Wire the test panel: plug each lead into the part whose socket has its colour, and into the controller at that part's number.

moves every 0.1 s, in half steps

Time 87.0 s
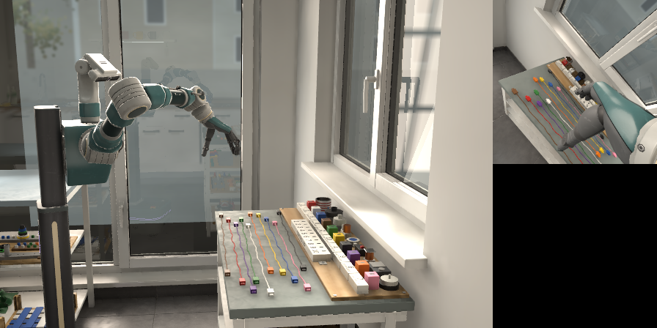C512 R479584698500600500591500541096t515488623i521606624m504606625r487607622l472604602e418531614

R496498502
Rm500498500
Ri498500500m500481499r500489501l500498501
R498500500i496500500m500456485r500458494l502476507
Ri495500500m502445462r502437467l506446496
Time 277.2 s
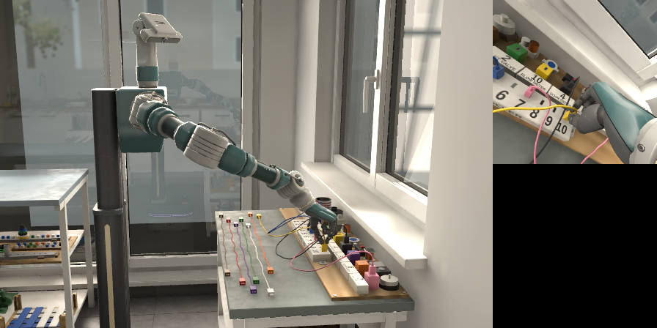C512 R565644627506600501599494508000t515539623i516555625m506544569r490541561l479540555e475561586

R494526496i501491497m500500497r500500497l500500498
Rt501507498i501492497m500500497l500500498
Rt501505499i501494498m500500497r500501497l500501498
Rt501503500i501496499m500500497
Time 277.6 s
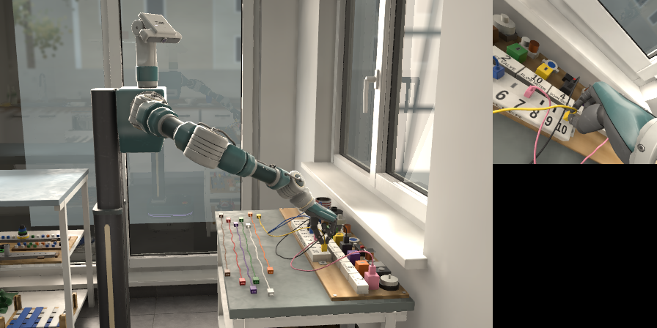C512 R565644627506600501599494508000t515539623i516554625m506544566r490541558l479540553e475561586

R494524498t501502500i501497499m500500499r499502499
R496512500i500498499m500500501r499501501l500500501e504496502
R498500504t500501500m500500502r500500501
R498498504t500498501i499501500m500500502r500500502l500500502
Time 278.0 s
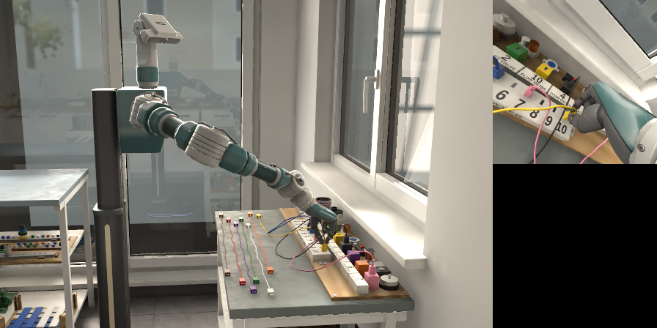C512 R565644627505600501600495508000t515538623i516555625m506544565r490542558l478541553e476560586

Rt500494501i499506501m500499505r500500502
R496498502t501491501i499510501m500500504r500499506l501499506
Rt501491500m500500503
Rt500494500m500500502r500499504
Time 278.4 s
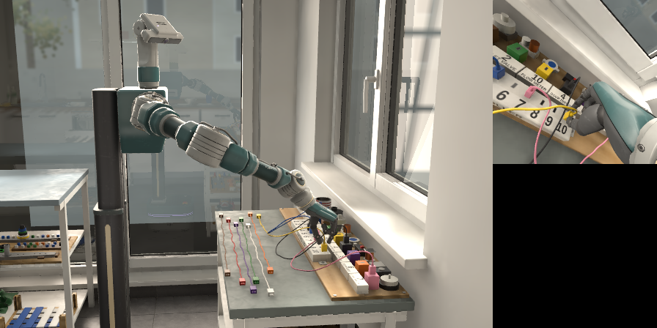C512 R565644628505600500600495508008t515530624i515563626m507544570r490541563l479540558e476560585

Rt500498500m500500502r500500502
Rm500500502
R496496504m500500502r500500501
R494478508
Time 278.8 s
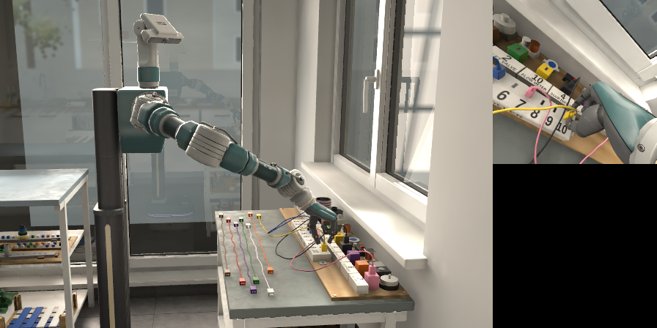C512 R564643628505600500600495508011t515528624i515565626m507544573r490541565l479540559e476560585

R491456519m500500502
R478450545
R466454570502500500500
R461466584508500500500
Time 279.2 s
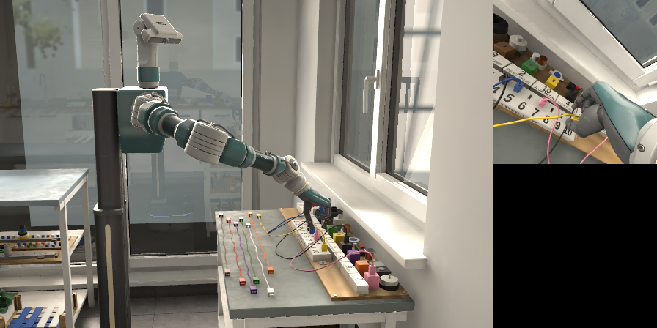C512 R560633639505600502600495508011t515528624i515565626m507544574r490541566l479540559e475557584

R457476589514500501500e508502508
R455486591518502503500e511504509
R455490593520502501500e513508511
R455494593520502501500
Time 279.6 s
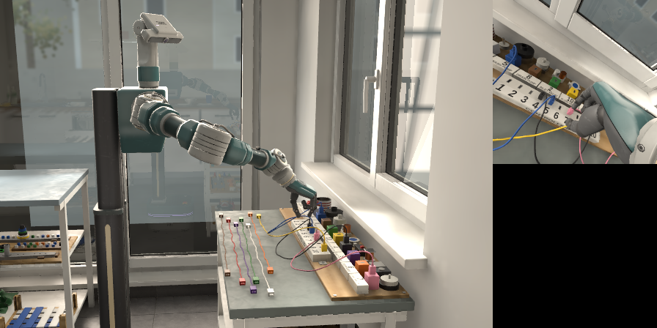C512 R551630659505599515600494506011t515528624i515565626m507544574r490541566l479540559e477558586

R455496593522500503500
R455498593522500503500
R455500591524502501500
R455500591524502501500e513532521
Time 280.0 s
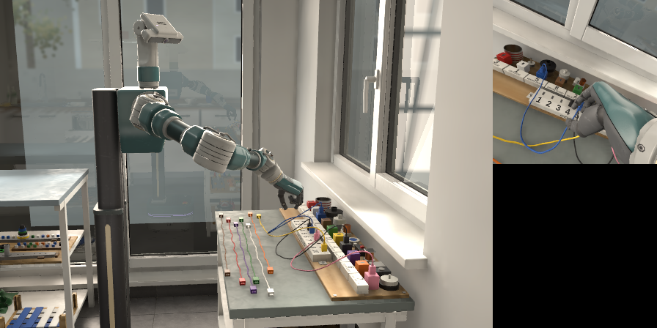C512 R542630679504595532600495504011t515528624i515565626m507544574r490541566l479540559e480565590

R455504591524502503500e515534525
R455506591524502503500e514540529
R453508593524500501500e512546533
R455508593524500501500e510552538
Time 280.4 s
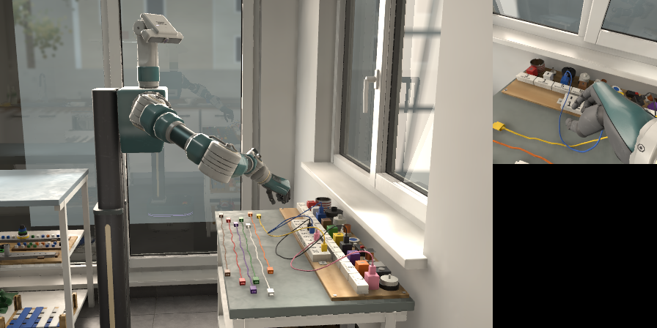C512 R532631699503588548600495502011t515528624i515565626m507544574r490541566l479540559e483573597

R455512591522502501500e508556542
R455518591522502501500e505560548
R455522591522502501500e499564552
R457532587520502501500e493568554
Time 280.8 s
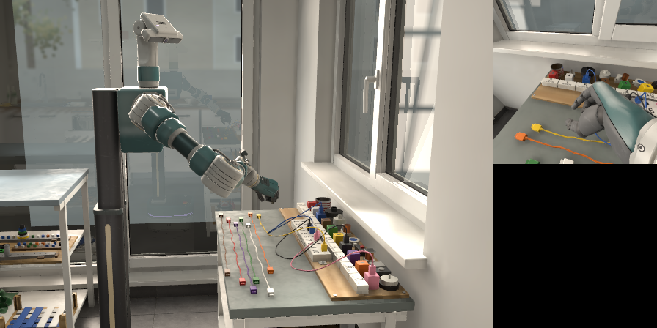C512 R523636718503579561600496500011t515528624i515565626m507544574r490541566l479540559e484586607

R460544580516500501500e487568557
R468558566510500499500e483562551
R477568547506500500500e480552543
R485566527
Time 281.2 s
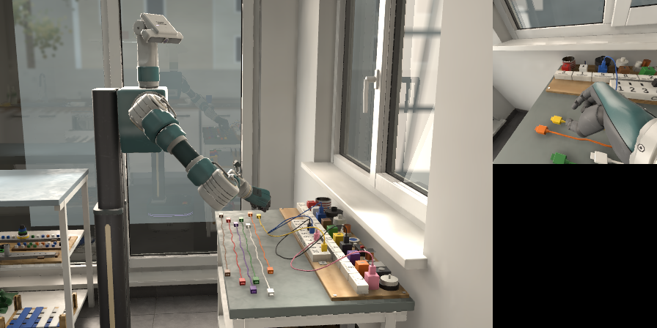C512 R518647730502575566600497500011t515528624i515565626m507544574r490541566l479540559e481599619

R493552510
R496528502
hold
hold
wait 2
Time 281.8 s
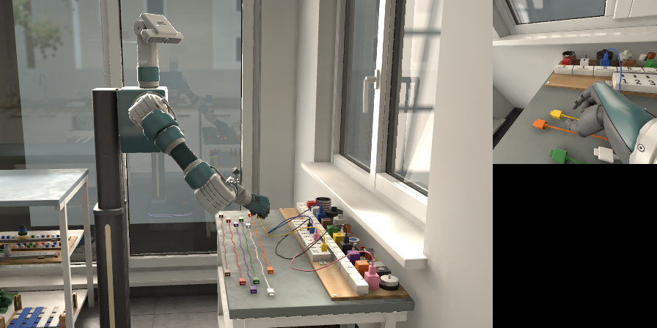C512 R517654731502575566600497500011t515528624i515565626m507544574r490541566l479540559e478603620

hold
R500500502
hold
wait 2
R499502518
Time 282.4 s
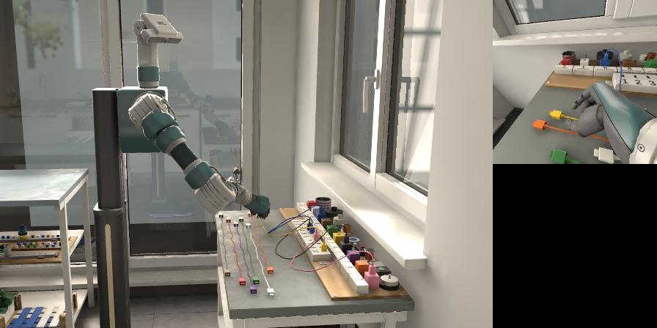C512 R517654731502575566600497500011t515528624i515565626m507544574r490541566l479540559e478603621

R498506536
R498516544e508512540
R498526540
R499528524
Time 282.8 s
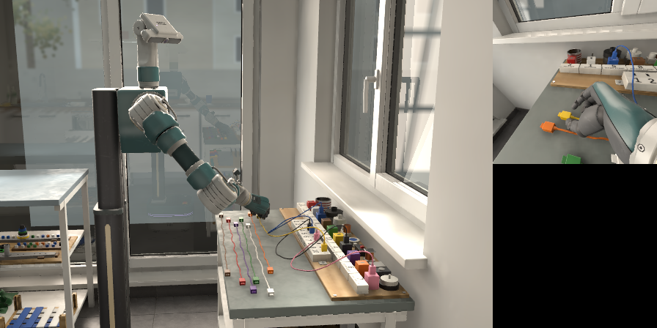C512 R517657738502575566600497500011t515528624i515565626m507544574r490541566l479540559e479606628

R496526508500498500500
R498514500
Rt499500500
R498506500
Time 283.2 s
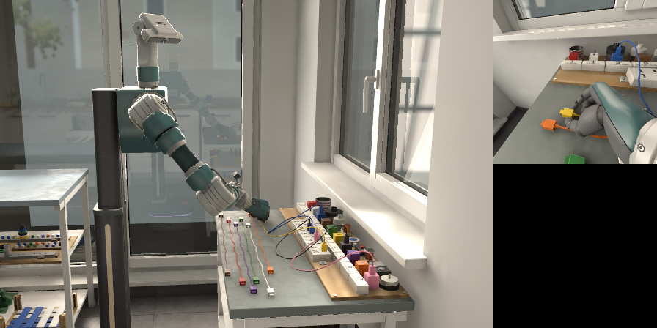C512 R517660740501575566600497501011t517529624i515565626m507544574r490541566l479540559e478607630

Rt497502500i500496500
Rt497504500i500494500
Ri500494500
Rt498504500i501493500
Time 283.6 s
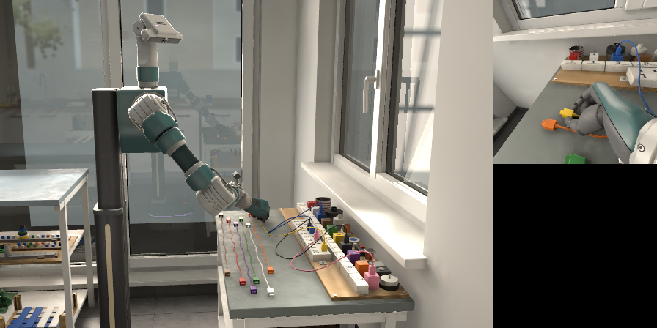C512 R517660740501575567600497501007t517530625i515561626m507544574r490541566l479540559e478607630

Rt498501499i501497499
Rt498506498i501493497m500500499
Rt498511497i501489496m500500497r500500497l500500497
Rt499514496i502487496
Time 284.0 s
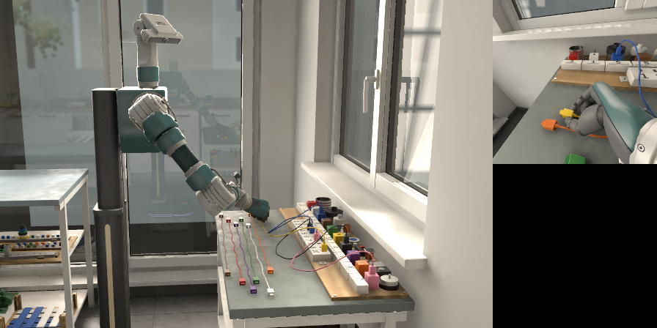C512 R517660740501575567600497501006t518530624i516558625m507544573r490541565l479540559e478607630

R498504500i502488496m500500497r500500497
Rm500500497r500500497l501501498
Rt498513496m500500497l501501498
Rm500500497r500500497l501501498
Rm500500497r500500497l500500498
R498500500t498515496i502487495m500500497l500500498
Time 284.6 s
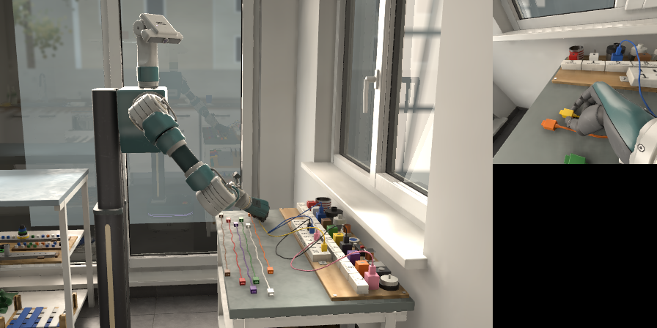C512 R517660740501575566600497501005t518531624i516558625m507544568r490541559l479541554e478607630

R498480500t499516495i503486494m500500497r500501497l500500498
R498454496m500500497l500501498e517480489
R499426488498500498500t500511497i501490497m500500497e527464478
R501410478494500498500t500510497i500491497m500501498r499501499e533454472
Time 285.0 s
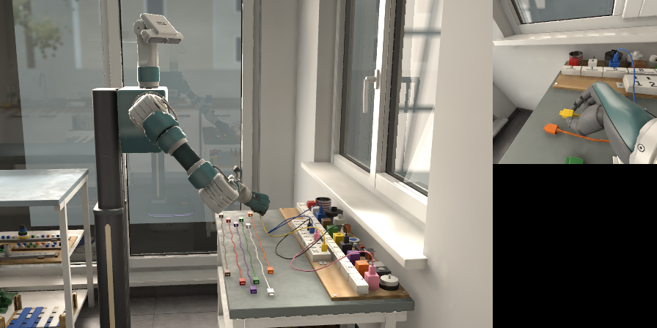C512 R517652739502575566600497501005t516532624i516558625m507544564r490541557l478541552e481603627

R502410460484500499500t500507498i500493498r499502499e538442466
R503418444476500499500t501509498i501491498e538434462
R508434427470498500500t502510497i502490497e532428456
R513448417466498500500t502512497i502488496e523430453
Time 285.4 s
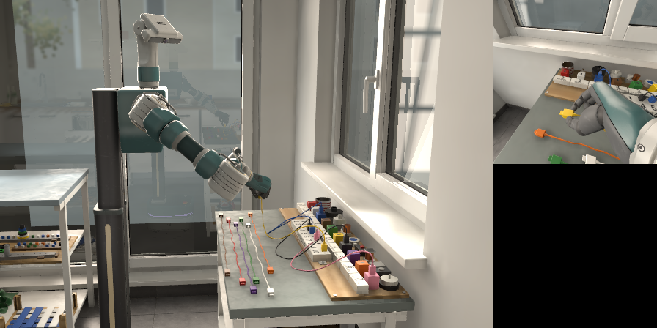C512 R518636730503583556600496501005t516532624i516559626m507545563r490543556l478542551e489590619

R517462411464498498500t501513496i502486495e515434453
R521472411462498498500t501515495i502485494e510436455
R527480412462498498500t501516495e506440462
R531484416464500498500e502448464
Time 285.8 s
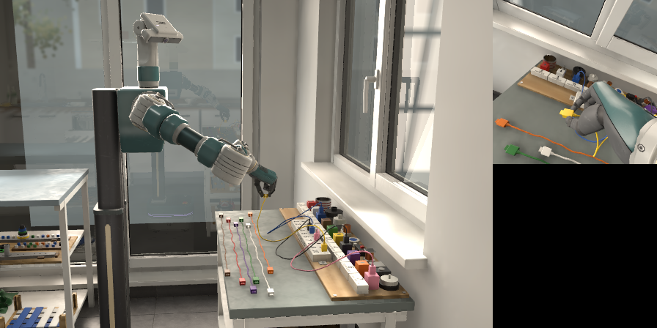C512 R524628707503595530600496504005t517532624i516558625m507545563r490543556l478542551e491577610

R534488418464500500500t501513496i502487495e500456472
R536492420462500500500t500508498i501492498e501460478
R542494424462498498500t500507498i501493498e503460486
R548496425462498498500m500500501r500500501
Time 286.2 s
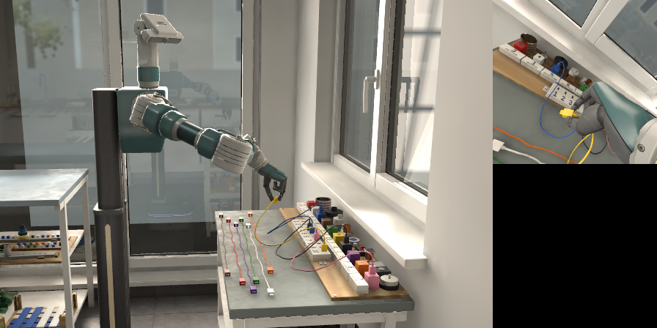C512 R532626689503600504600496505005t517532624i516559626m507545563r490543556l478542551e491568605

R556498427464500498500
R560502431464500498500i501492497
R566504434464498498500t501508498
R573506440464498498500t501510498i502490497e515482515
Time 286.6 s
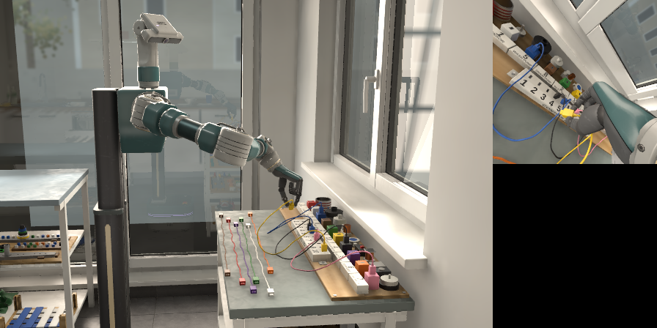C512 R545626672504597477600497507006t517532624i516559625m507545564r490543557l478542551e492563604

R581510445466500498500t501511497i502489497r500500499e519484523
R586512453470500498500t501513496i502487496m500500499e522492531
R590516461476500497500t501514496i502485495e520500533
R590522469482498497500t501515495i503484494e522506541
